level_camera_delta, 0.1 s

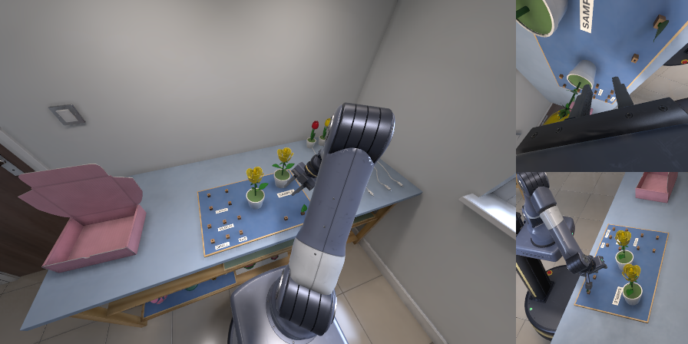R 145 595 492, -55 84 -4, 65 40 -64, 38. Base. Camera 751, 0 70 71, 100 0 0

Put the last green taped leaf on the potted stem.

R528514487516469483500 B500500500
